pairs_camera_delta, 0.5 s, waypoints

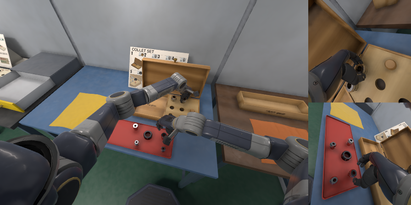R 54 153 616, 0 66 75, -64 -58 50, 46, tips 15 17 124, 24 77 126, 6 77 126, -10 40 66, -22 39 59. L 200 -22 792, -3 66 75, -68 53 -50, 33, tips 15 -22 124, 24 -69 125, 7 -71 125, -10 -43 56, -22 -42 51. Base. Head 14 49. Camera 646, 0 -66 -75

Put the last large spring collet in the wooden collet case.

R: position x=+0 y=+26 z=+29 rotation rx=+0.0 ry=+0.0 rz=-0.1 grip=+1 thumb thumb_x=+0 thumb_y=+0 thumb_z=+0 middle middle_x=-1 middle_y=+0 middle_z=+0 ring ring_x=+0 ring_y=+0 ring_z=+0 little little_x=+1 little_y=+0 little_z=-1 | L: position x=+0 y=+3 z=+2 rotation rx=-0.1 ry=-0.1 rz=+0.0 grip=-15 thumb thumb_x=+3 thumb_y=-29 thumb_z=-9 index index_x=-2 index_y=+15 index_z=-4 middle middle_x=-1 middle_y=+14 middle_z=-5 ring ring_x=+0 ring_y=+1 ring_z=+0 little little_x=+1 little_y=+1 little_z=+1 | base forward=+0 left=+0 turn_left=+0.0
